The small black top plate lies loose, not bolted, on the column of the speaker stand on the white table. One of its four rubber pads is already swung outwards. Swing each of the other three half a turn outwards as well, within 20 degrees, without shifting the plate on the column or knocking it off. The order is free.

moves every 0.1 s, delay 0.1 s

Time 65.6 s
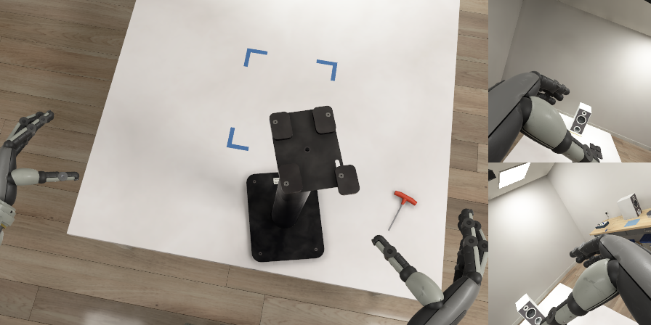C573 R551638272477525594596490526081t513490603i518589604m503590605r489590602l476588586e604668204 L431678311582533547539529413081t513510603i518411604m503411605r489410602l476412586e369735239

hold
Rt506503501i500503499m500501500
Rt531522501i501508497m500508499r500503499
Rt549548489i503521488m500521494r499511496l498504498
Rt542569472i504526481m500528489r497523487l495508494
Rt509574461i504523481m500525486r496526483l492513488
Rt488553469i502512488m500518487l492512488
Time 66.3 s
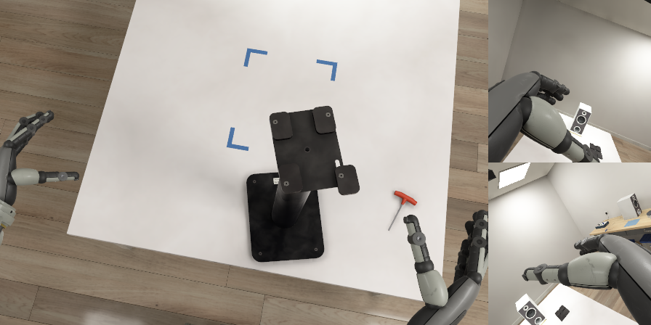C573 R551638272477525594596490526055t566545588i521611591m503615598r488607594l473592583e604668204 L431678311582533547539529413081t513510603i518411604m503411605r489410602l476412586e369735239

Ri501504496m501508493l495506494
Rt490508496i499499501m500501499r500503497l498502497
Rt495495505i494480515m500477514r500492507l499499501
Rt493483510i492451523m499439513r502454517l501481510
Rt485471509i494433517m501418483r505422498l509448505
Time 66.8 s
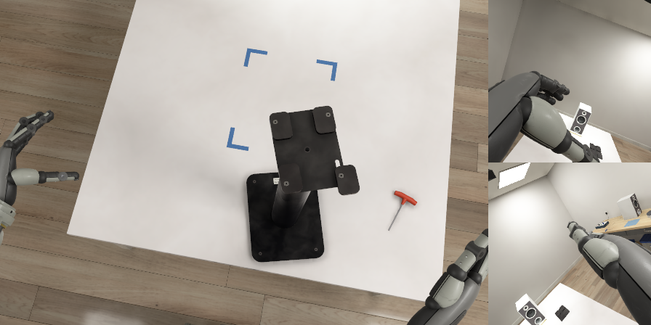C573 R551638272477525594596490526015t548581568i518607595m503612599r486615589l468598578e604668204 L431678311582533547539529413081t513510603i518411604m503411605r489410602l476412586e369735239

Rt476464500i498447506m502437461r506428464l513438480
Rt477469495i500471498m502472462r504461456l510456465
Rl506485469
Rt493492497i500496499r500499492l503499486
Rt496496498r500500497
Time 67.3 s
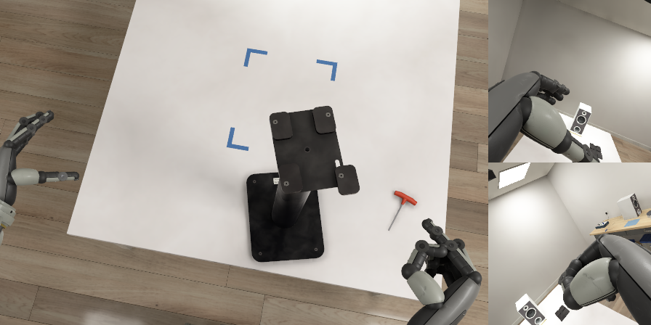C573 R551638272477525594596490526000t521540569i514545606m505536563r492534557l481532553e604668204 L431678311582533547539529413081t513510603i518411604m503411605r489410602l476412586e369735239

Ri500496499l500500498 Lt506497501i500497499m500499500
Rl500500499 Lt531478501i501492497m500492499r500497499
Lt548452489i503479488m500481496r499489496l498496498
Lt542431472i504474481m500470487r497477488l495492494
Ri500499500 Lt509426460i504477481m500472483r496475483l492487488
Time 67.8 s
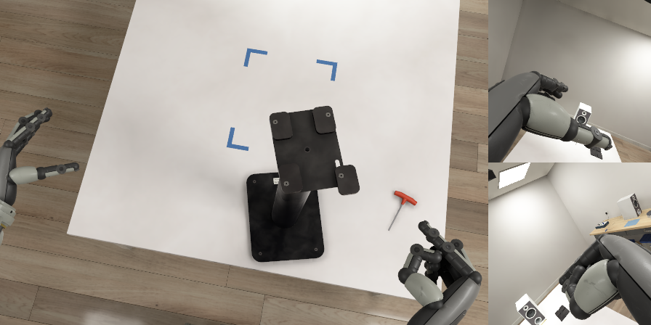C573 R551638272477525594596490526000t518537568i514541605m505536563r492534555l481532550e604668204 L431678311582533547539529413070t553480600i520397597m503396603r489402600l475411585e369735239

Lt489447468i502488488m500485489r497482486l492488488
Lt484471482i501496496m500492493r499493493l495494494
Lt493491493i499501501m500497498
Lt495505505i494520515m500515510r500509508l499501501
Lt492518511i492549523m500561515r502543517l502519510
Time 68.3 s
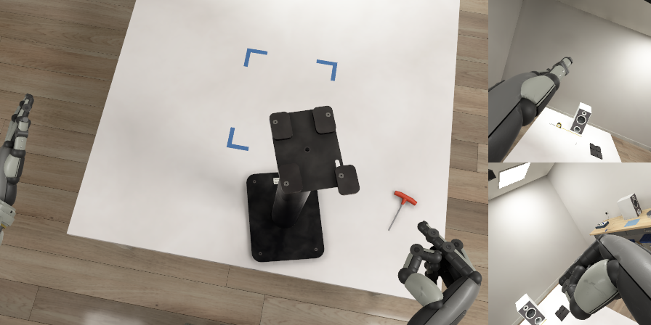C573 R551638272477525594596490526000t518537568i514540605m505536563r492534555l481532550e604668204 L431678311582533547539529413024t552415563i521384586m503373588r486382585l468401577e369735239

Lt483530510i494567517m501585487r505576499l509552505
Lt472536501i499556505m502567462r505571466l513563480
Lt473537496i500529498m501530461r503540458l509543464
Lt475538495i500511498m501506481
Lt479536494i499506498l503501487
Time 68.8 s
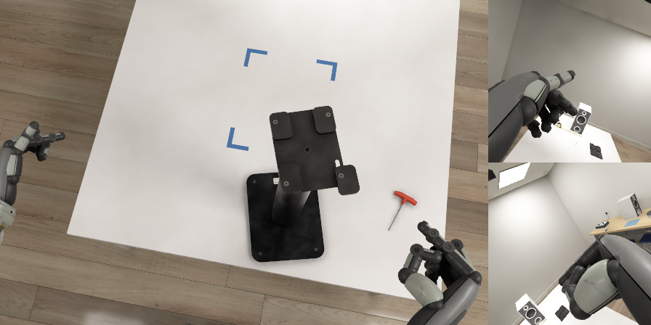C573 R551638272477525594596490526000t518537568i514540605m505536563r492534555l481532550e604668204 L431678311582533547539529413000t542426576i513448607m505463565r491466563l480467558e369735239

Lt479536491i499505498m500500498r500500495l501500496
Lt480536491m500500499l500500498e495495495
Lt489537486i498502499e488486487
Lt492527496i498503499e485480482
Lt495512500e485478481
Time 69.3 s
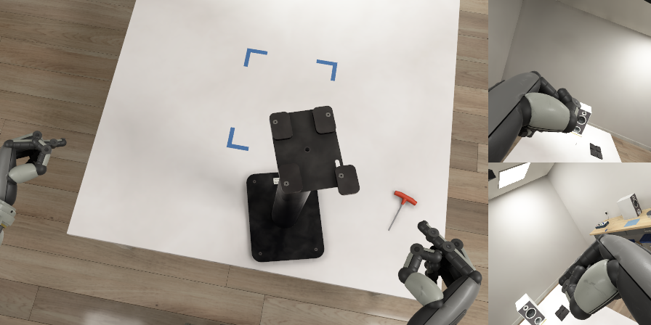C573 R551638272477525594596490526000t518537568i514540605m505536563r492534555l481532550e604668204 L431678311582533548539529413000t526455568i514459605m505463562r491466556l481467550e365730234

Lt496504499e487478482
R499507505498499499500 L510505503502501500500t498502498e492482489
R497516511496498498500 L523510507505501499500t499501499i498501499e501495504
R496525517494496496500 L535516512507502499500t498501500i499501500e512513521
R495530521493495495500 L544519515508505499500
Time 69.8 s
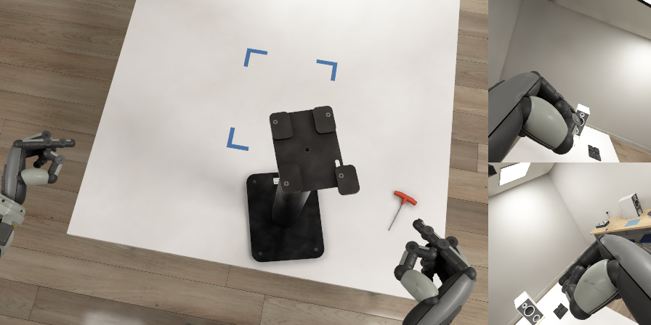C573 R550642275476529593595489528000t518537568i514540605m505536563r492534555l481532550e604670206 L438681313582530548538533414000t521463567i514459605m505463562r491466556l481467550e363725233

R494533522492495495500 L548519516510507499500i499501500
R493534522492494495500 L548520516510509499500t499500500
R492534523492493494500 L548520517511510500500
R493535523492494494500 L548519517511511501500t499500500i500501500
R493536523493494494500 L547519518511512502500t499500500
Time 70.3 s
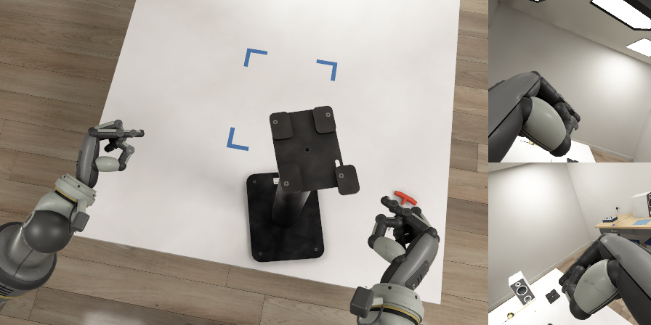C573 R546661287470545584590484540000t518537568i514540605m505536563r492534555l481532550e605676212 L464691322589521539525549416000t519463567i514459605m505463562r491466556l481467550e381743251

R492537524492493494500 L546519518511513502500
R492536524492492495500e499509510 L547518518511514504500
R493536524493493495500 L547517518511514505500
R494534522494493495500 L544516516510513506500e511466525
R494531520494493495500 L540514514508512507500
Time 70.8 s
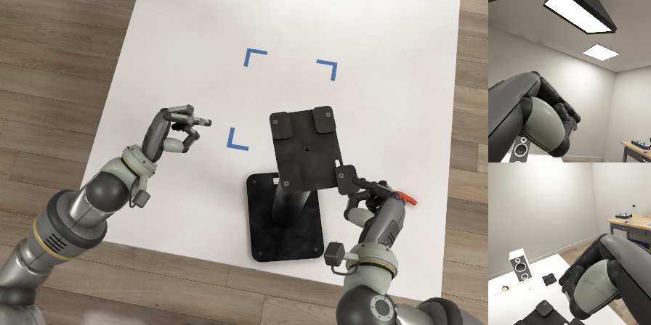C573 R542681299466559573582482554000t518537568i514540605m505536563r492534555l481532550e605681218 L490701331595522520501566425000t518463567i514460605m505463562r491466556l481467550e392738264

R494528519494494495500 L536513513507510508500
R494529519494494495500 L536513513506509509500
R494529519495494496500 L538514513505509511500e525446523
R495530519495493496500 L540514513505509513500e535447522
R494530520495493496500 L542514512504509515500e542449518
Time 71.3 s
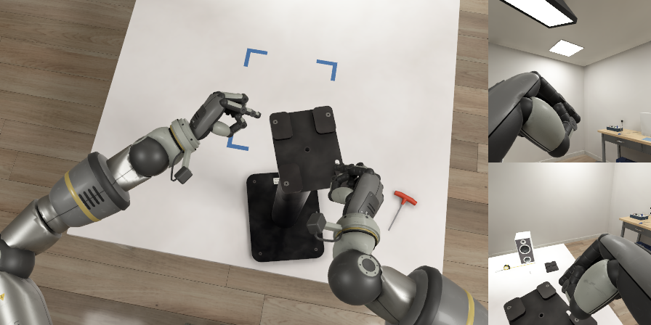C573 R539697309463569562573481565000t518537568i514540605m505536563r492534555l481532550e603686224 L510708338593536506476573435000t518463567i514460605m505463562r491466556l481467550e404710276

R494530520495493496500 L542513511502508517500e550450515
R494529519495493496500 L541513511501507518500e556453510
R495526518496494496500 L539512510500505519500e557459504
R495524516496494496500 L536511508498504519500e561464499
R495522513496495497500 L532510507497503517500
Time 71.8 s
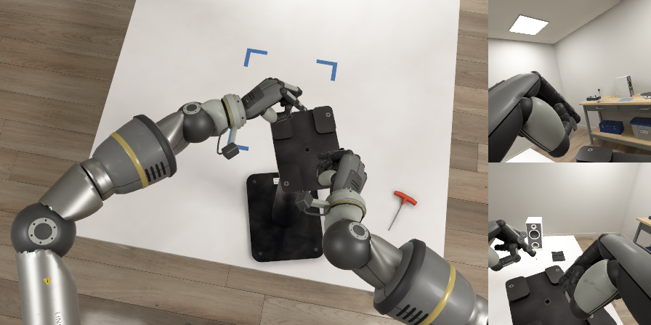C573 R535713319462578550563482576000t518537568i514540605m505536563r492534555l481532550e600691231 L532716343577563495446561443000t518463567i514460605m505463562r491466556l481467550e433687281

R496517512497495498500 L528507506498502515500
R498511507 L517506503498501510500
R499505503500499499500 L506502501499500504500
R499500500
hold
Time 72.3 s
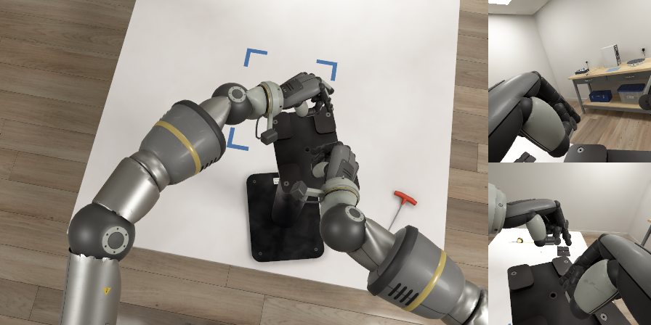C573 R534720323462580545558483580000t518537568i514540605m505536563r492534555l481532550e598693233 L541719345564576490434548442000t518463567i514460605m505463562r491466556l481467550e449683279

hold
R501500500
R501503502 L502503500
R501509505 L508509500
R502517508 L515516499500501500500
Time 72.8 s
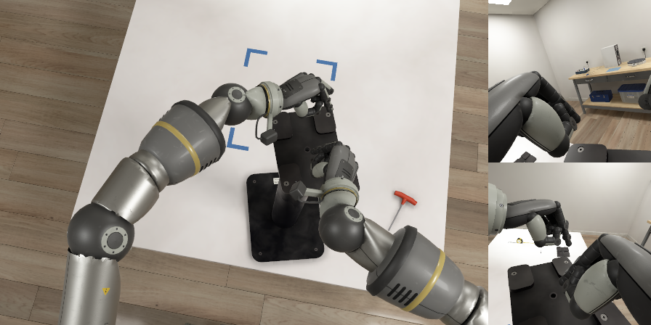C573 R534720324462580546558483580000t518537568i514540605m505536563r492534555l481532550e598694234 L541720345564576491434549442000t518463567i514460605m505463562r491466556l481467550e450684279

R503522510e498506504 L520520497
R503522509e498506504 L519520497500501500500
R501519506e500510503 L513516497
R500517503e500511503 L506514498
R500510502e500505501 L502507500500500500500
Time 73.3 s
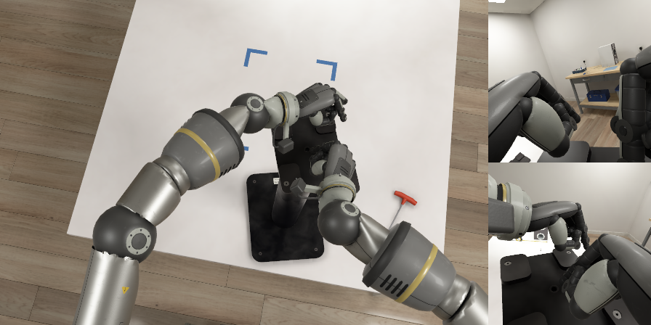C573 R535731328462580545558483580000t518537568i514540605m505536563r492534555l481532550e598698236 L550729344564576489433548443000t518463567i514460605m505463562r491466556l481467550e456691280

R500507500 L500506500
R500506499 L500506499
R501507500 L500508500
R501505501 L500506501
R500505501 L500503501
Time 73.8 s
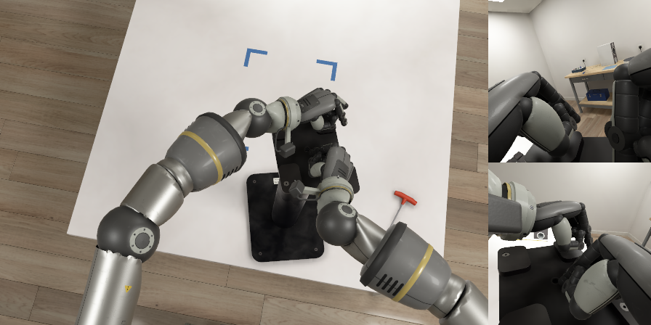C573 R535734328462580546558482580000t518537568i515539604m505536563r492534555l481532550e598700236 L550733344564576489433548443000t518463567i514460605m505463562r491466556l481467550e457693280

R500505500
Ri500502501
hold
Ri499503501
L499500499
L496501497
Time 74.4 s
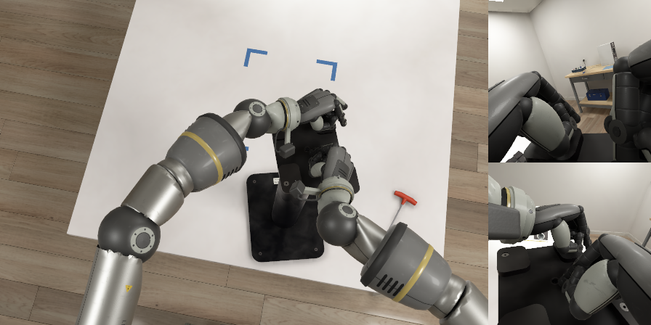C573 R535734328461580546558482580000t518537568i515539604m505536563r492534555l481532550e598700236 L550733344564576489433548443000t518463567i514460605m505463562r491466556l481467550e456694280

Ri499503501 L493501495
Ri499504501 L491501494
L489500494500499500500
L487500495500498500500
L484500497
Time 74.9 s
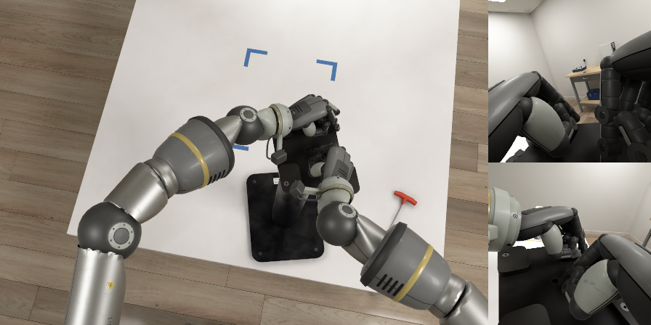C573 R535734328461580546558482580000t518537568i515539604m505536563r492534555l481532550e598700236 L545734340564576491434548443000t518463567i514458605m505463562r491466556l481467550e447690281

L483500501500499500500
Ri499505502 L484500505500498500500i500502499
L485501508499497500500i500503499
Ri499506502 L486501510
L488501513500498500500i500501500
